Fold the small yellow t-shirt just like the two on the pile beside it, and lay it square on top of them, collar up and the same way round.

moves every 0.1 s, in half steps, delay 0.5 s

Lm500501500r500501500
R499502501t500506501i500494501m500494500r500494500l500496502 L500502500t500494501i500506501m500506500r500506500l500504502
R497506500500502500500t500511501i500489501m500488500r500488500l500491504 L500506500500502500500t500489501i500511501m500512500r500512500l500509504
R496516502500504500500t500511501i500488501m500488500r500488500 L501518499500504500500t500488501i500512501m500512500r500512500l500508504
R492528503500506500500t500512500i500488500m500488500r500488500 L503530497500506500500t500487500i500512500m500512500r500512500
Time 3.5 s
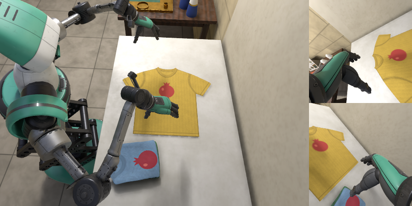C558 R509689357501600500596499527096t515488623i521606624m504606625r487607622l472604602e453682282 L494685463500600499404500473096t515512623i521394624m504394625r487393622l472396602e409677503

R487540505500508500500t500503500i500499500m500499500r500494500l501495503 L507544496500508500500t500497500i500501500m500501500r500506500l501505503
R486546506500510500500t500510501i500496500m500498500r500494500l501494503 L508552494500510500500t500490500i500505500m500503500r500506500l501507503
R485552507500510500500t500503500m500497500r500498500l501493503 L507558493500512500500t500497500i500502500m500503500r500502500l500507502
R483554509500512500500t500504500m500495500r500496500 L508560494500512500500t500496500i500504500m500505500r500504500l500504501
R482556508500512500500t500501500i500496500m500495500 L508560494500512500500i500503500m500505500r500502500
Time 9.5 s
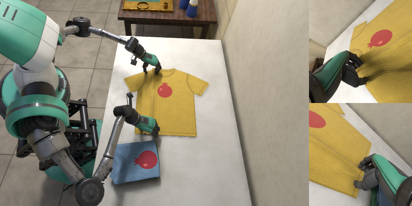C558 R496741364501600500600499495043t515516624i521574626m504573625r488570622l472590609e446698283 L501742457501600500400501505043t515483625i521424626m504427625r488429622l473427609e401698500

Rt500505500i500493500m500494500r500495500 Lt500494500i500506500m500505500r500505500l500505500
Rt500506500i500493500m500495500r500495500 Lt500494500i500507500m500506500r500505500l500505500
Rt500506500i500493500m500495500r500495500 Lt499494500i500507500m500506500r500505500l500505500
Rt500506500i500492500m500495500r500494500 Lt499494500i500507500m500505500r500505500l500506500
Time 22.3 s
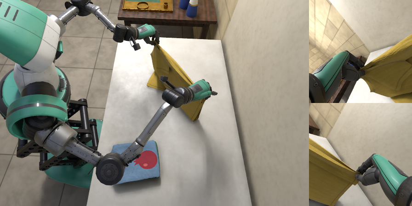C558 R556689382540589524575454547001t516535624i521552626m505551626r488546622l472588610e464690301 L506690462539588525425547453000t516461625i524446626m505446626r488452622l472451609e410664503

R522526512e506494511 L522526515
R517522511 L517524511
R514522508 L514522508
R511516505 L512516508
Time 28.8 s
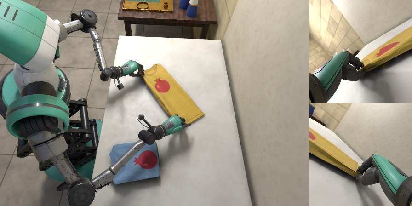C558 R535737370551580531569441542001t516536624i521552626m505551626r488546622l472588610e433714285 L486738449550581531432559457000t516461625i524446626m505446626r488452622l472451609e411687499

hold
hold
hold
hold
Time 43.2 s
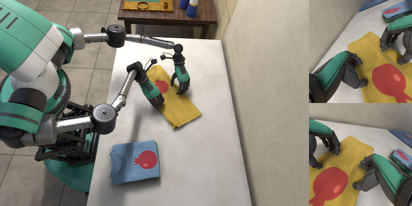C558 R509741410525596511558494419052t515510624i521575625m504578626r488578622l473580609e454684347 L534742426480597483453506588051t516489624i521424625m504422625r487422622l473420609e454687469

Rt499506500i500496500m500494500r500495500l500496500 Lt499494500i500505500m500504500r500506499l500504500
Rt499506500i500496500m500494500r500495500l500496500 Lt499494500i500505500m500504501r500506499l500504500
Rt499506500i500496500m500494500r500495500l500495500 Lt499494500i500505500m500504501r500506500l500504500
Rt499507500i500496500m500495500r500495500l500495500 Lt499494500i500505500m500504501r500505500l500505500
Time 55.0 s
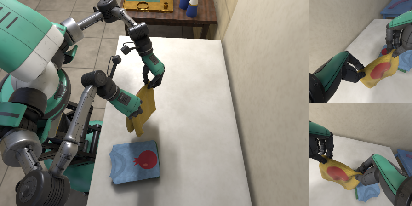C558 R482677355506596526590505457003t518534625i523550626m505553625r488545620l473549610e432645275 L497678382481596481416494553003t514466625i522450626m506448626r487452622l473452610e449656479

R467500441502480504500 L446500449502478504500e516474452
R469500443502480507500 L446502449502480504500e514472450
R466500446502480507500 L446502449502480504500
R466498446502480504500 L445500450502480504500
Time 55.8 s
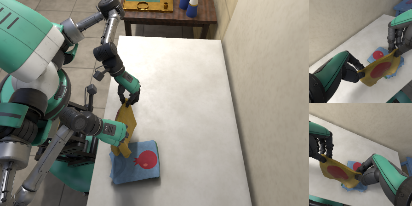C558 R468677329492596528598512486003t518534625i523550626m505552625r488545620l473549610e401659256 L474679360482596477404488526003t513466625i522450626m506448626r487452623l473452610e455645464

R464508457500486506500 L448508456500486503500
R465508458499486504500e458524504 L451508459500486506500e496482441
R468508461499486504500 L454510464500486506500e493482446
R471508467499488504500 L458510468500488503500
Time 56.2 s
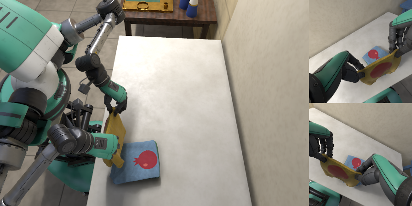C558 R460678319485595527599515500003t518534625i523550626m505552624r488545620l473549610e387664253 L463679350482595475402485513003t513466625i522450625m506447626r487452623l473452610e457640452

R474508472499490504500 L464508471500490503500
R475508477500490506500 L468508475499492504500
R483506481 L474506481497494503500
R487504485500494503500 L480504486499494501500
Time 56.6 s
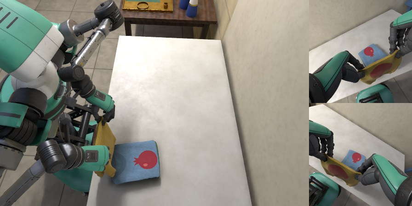C558 R453680310480595525598518510003t518534625i523550626m505552624r488545620l473549610e376668254 L452681341481595474402481502003t513466625i522450625m506447626r487452623l473452610e457636439

R488502489 L484502490
R490502493 L488502492501498501500
R493502496500498500500 L491502495
R496500496 L496500496499498501500
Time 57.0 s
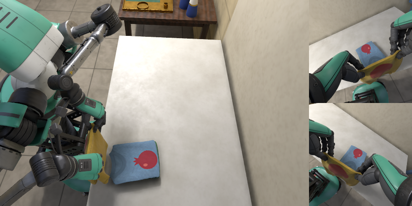C558 R447681304475594523596521517003t518534625i523550626m505552624r488544620l473549610e370671255 L444683335481594472402479496003t513466625i522450625m506447626r487452623l473452610e455634430

L497500497
hold
hold
hold
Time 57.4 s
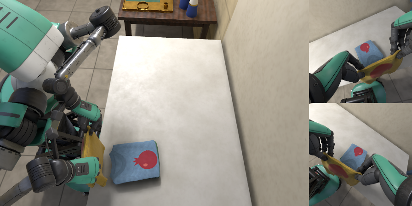C558 R445682302474594522596522519003t518534625i523550626m505552624r488544620l473549610e367672256 L441684332481594472403478493003t513466625i522450625m506447626r487452623l473452610e454634426

hold
hold
hold
hold
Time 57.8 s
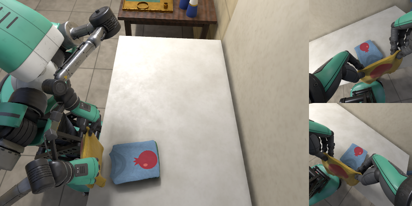C558 R445682301474594522596522520003t518534625i523550626m505552624r488544620l473549610e366673256 L440684332481594471403478493003t512466625i522450625m506447626r487452623l473452610e454634425

hold
hold
hold
hold
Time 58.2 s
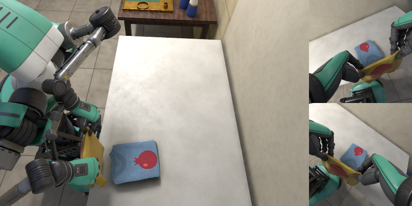C558 R445682301474594522596522519003t518534625i523550626m505552624r488544620l473549610e366673256 L440684332481594471403478493003t512466625i522450625m506447626r487452623l473452610e454634425

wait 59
R499504501 L500500503
R500508503 L502502504501502499500
R504512501499502501500 L506508503
R508516500 L510514501501500501500
R514522500500500503500 L516520501500500503500
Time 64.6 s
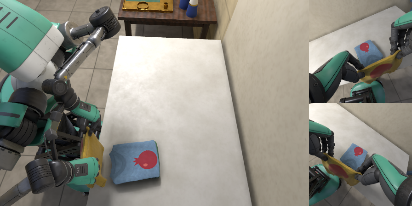C558 R445682301474594522596522520003t518534625i523550626m505552624r488544620l473549610e366673256 L440684332481594471403478493003t512466625i522450625m506447626r487452623l473452610e454634425

R518524501e510500496 L520524502500500503500
R524522501500500503500e520498494 L523524502499500504500
R528520502 L527520504499500504500
R531518505499500504500 L531518505499500504500
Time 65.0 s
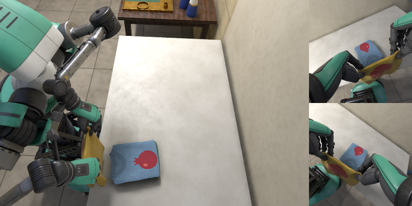C558 R445685301473594522596523518003t518534625i523550626m505552624r488544620l473549610e366672256 L441686332480594472403478493003t513466625i522450625m506447626r487452623l473452610e455634425

R534516505499500504500 L534516505499500504500e506510514
R536516506500500506500 L536514506500500506500
R537516505500500506500 L536514506500500506500
R534516505499500504500 L534516505499500507500
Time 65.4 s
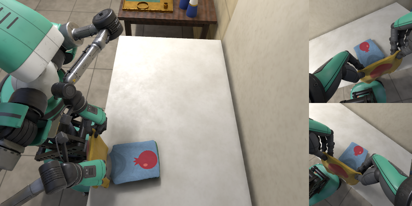C558 R449689302471593522595525519003t518534625i523550626m505552624r488544620l473549610e368672255 L445690332478593471403475493003t512466625i522450625m506447626r487452623l473452610e456637427

R534516505499500504500 L534516505
R534518505499500504500 L533518506499498504500
R533518503499500504500 L533516506499498504500
R531518505499500504500 L531518505499500507500
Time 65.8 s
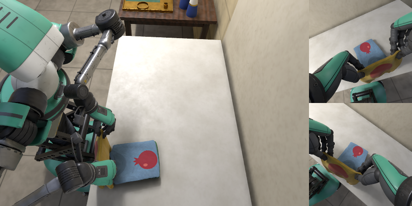C558 R456693303468592522594528519002t518534625i523550626m505552624r488544620l473549610e375669254 L452694334475593471404472494003t512466625i522451625m506447626r487452623l473452610e458640430

R531518505499500504500 L531518505
R533520503499500507500 L531520505499500504500
R533522503499500507500 L531520505499500507500
R531522505500500506500 L531520505499500507500
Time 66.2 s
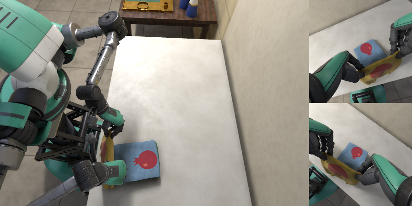C558 R464696304464591521593532519002t518534625i523550626m505552624r488544620l473549610e383667253 L460697334472591470405469493003t512466625i522451625m506447626r487452623l473452610e460644433

R531520505499500504500 L533520503499500507500
R531520505497500506500 L531520505499500507500e503512506
R531522505499500507500 L531522505499500507500
R530524504499502507500 L531522505499498507500
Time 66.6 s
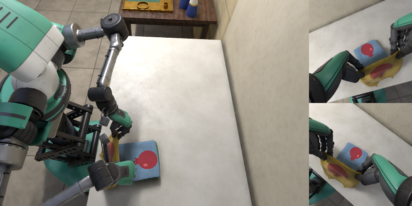C558 R470701304460589521591537519002t518534625i523550626m505552624r488544620l473549610e391666254 L466702335468590470407465494003t512467625i522451625m506447626r487452623l473452610e461648435

R531526502499502507500 L531524505499498507500
R530524504499500507500 L530524504499500507500
R528522505499500507500 L528522505499500507500
R521518504499500504500e527494509 L523518505499500507500
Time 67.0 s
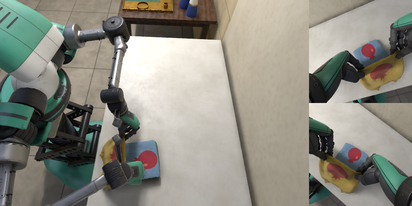C558 R477705305456588520590541518002t518534625i523550626m505552624r488544620l473549610e399665255 L473706336463588470409460494003t512467625i522451625m506447626r487452623l473452610e462652436

R517514502499500504500 L517512502
R510508501 L510508501
R506504500 L504504501499500501500
R501502499500500500500 L501502501
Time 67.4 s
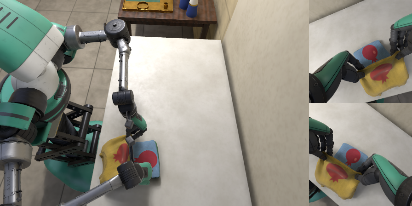C558 R483710306451585520587546518002t518534625i523550626m505552624r488544620l473549610e407665257 L479711337458585469411455494003t512467625i522451625m506447626r487452623l473452610e463656436

hold
hold
R500498500
hold
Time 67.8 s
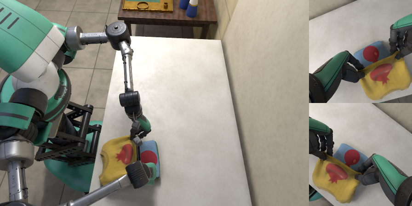C558 R486713306449584519586548517002t518534625i523550626m505552624r488544620l473549610e412664259 L483714337456584469412452495003t512467625i522451625m506447626r487452623l473452610e463659436

hold
R501498501501500501500 L501502499501500501500
R504500501 L504504498
R510506501499500504500 L508508500499500504500
R514512502499500507500 L514512502499500507500
R520516502500500508500 L520516502499500507500
R523518502500500508500 L523518502497500509500
R524518501497500509500 L524518501499500510500
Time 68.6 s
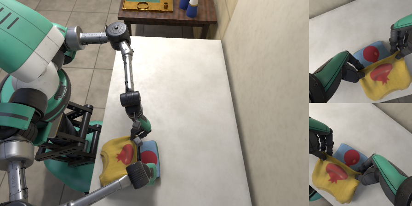C558 R487713306449584519586549517002t518534625i523550626m505552624r488544620l473549610e413664259 L483714337456584468413452495003t512467625i522451625m506447626r487452623l473452610e464660436

R523518502497500509500 L524516501499500510500
R524518504499500510500 L524516501499500510500e498510487
R524518504499500510500 L524516504499498510500
R524518504497500511500 L524518504499500510500
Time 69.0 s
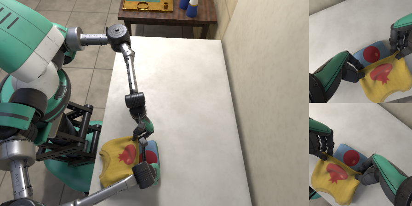C558 R489715307445581519584552517002t518534625i523550626m505552624r488544620l473549610e417664261 L485717338452582468415448495003t512467625i522451625m506447626r487452623l473452610e464662436

R523520502497500511500 L524518504499500510500
R523518502499500510500 L526516502499500510500
R523516502499500510500 L524516501497498511500
R524516504499500510500 L523516502497500511500
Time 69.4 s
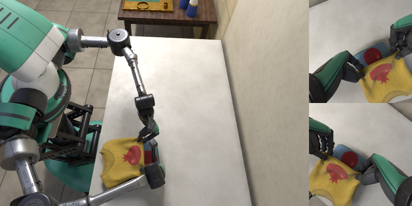C558 R494719307440578519580558517002t518534625i523550626m505552624r488544620l473549610e424665265 L490720338446578467419442496003t512467625i522451625m506448626r487452623l473452610e464666433

R524516504499500510500 L524516504499500510500
R520514502497500509500 L521512504499500507500
R514510502499498507500 L517510502499500507500
R511508503499498504500 L510506501
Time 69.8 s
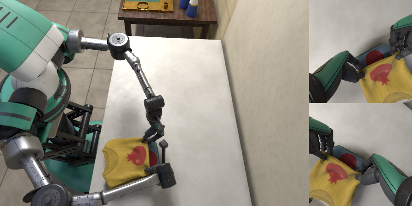C558 R499723308434573518575565516002t518534625i523550626m505552624r488544620l473549610e432666270 L495724338440573467423436496003t512467625i522451625m506448626r487452623l473452610e464669430

L506504500500500503500
R501500501499500501500
hold
hold
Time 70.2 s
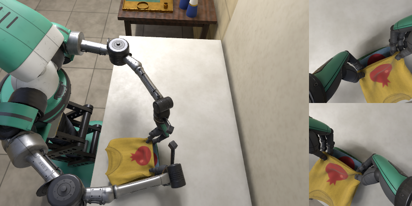C558 R504726308428568517570570515002t518534625i523550626m505552624r488544620l473549610e439668277 L500728339435568466428430497002t512467625i522451625m506448626r487452623l473452610e463672425

R500500500
hold
hold
R501500499 L500498503499498499500
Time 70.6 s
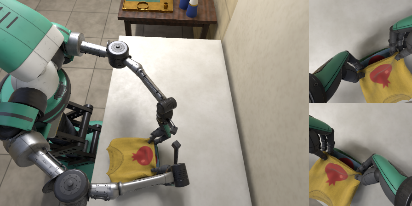C558 R505727308427566516568572515002t518534625i523550626m505552624r488544620l473549610e442668280 L501729339433566466430428497002t512467625i522451625m506448626r487452623l473452610e462673422

R503500500501500499500 L501498501
R507500501 L504500501499498499500
R510500501501498496500 L506500500500498497500
R511500503501496496500 L509500503500496497500
R511500503501496496500 L509500503500496497500
R511500503500496497500 L509500503500496497500
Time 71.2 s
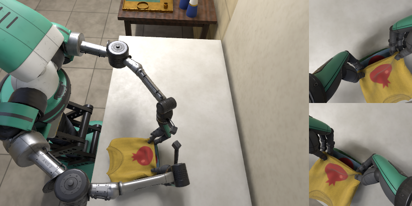C558 R505727308427566516568572515002t518534625i523550626m505552624r488544620l473549610e442668281 L501729339434566465430429497002t512467625i522451625m506448626r487452623l473452610e462673423

R513500501498498496500 L507500501501496496500
R510500501500498497500
L503498500
hold
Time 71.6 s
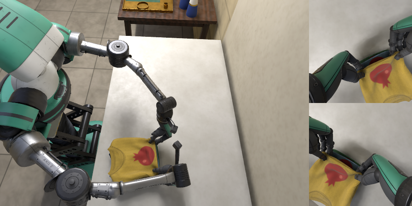C558 R507728309428567516569570517002t518534625i523550626m505552624r488544620l473549610e443669282 L503729339436568464429430496002t512467625i522451625m506448626r487452623l473452610e462673424

R500498500
L499500501
hold
Rt501535484i496481491 Ll500499500
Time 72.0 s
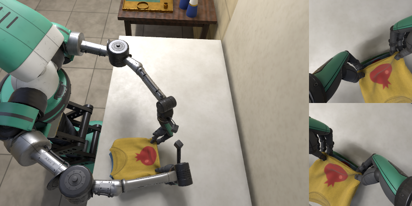C558 R510728309429569515571568518002t518534625i523550626m505552624r488544620l473549610e444669284 L504729340438569463427432493002t512467625i522451625m506448626r487452623l473452610e463673424

R499500499499500499500t500526490i497489495m500499499r499506501l499504500 L500500500500500497500t505474490i498509496m499504497r500496500l499496500
Rt498506497i499507501m499509501r499514502l497513501 L501500499500502497500t503493497i499493500m498493499r500488500l498488501
R499498499500500497500t497492499i499516500m500515501r499525503l499519500 Lt503507499i500482500m499489499r500481499l499481500
Rt498489500i499516500m500513500r500518501l500518500 L500498500t503510500i499483500m499486500l500483500
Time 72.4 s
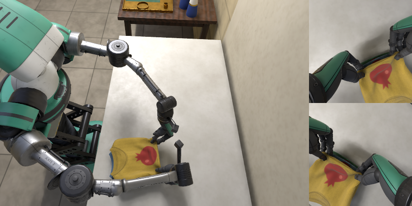C558 R510728309429569515571568518002t518534625i523550626m505552624r488544620l473549610e445669284 L505729340438569463427432493002t512467625i522451625m506448626r487452623l473452610e463673424

R500498500500502497500t498487500i499516499m500510500l502510499 L500498500501502499500t502512501i499484499m500488500r501490499l501491499
R500498500t499494500i500506499m500504500r500503499 L500498500500502497500t500505500i499494500m500494500l501495499
Rt500499500i500500499 L500498500t500501500i500499500m500499500
R499496499501502499500 L501496501500500497500
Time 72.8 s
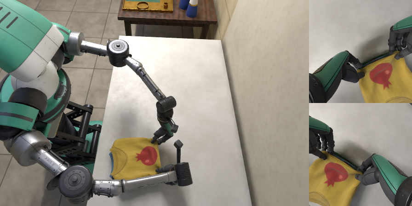C558 R510728309430570514571568518005t517536624i522555627m504557625r488554621l471557610e444669283 L505729340439570463426433494006t513465624i521446626m504443626r487445623l471444610e463673424

L501496501501502499500m500501500
L501496501501502499500i500501500
R499498501500502497500 L501496499
R501496501 L503496500500502497500
